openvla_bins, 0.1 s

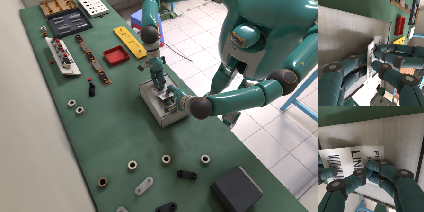R 8 -90 875, 20 84 51, -44 -38 81, 0, tips 0 -6 145, 12 1 144, -12 1 144. L 43 -49 820, -40 -24 88, -29 -88 -37, 2, tips 0 10 145, 12 -10 146, -12 -9 146. Base. Camera 751, -1 -57 -82

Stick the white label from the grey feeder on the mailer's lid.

128 128 128 128 128 128 0 128 133 126 128 124 126 128 125 126 128 128 128 128 128 128 33 128 128 128 128 128 128 128 127 128 128 128 128
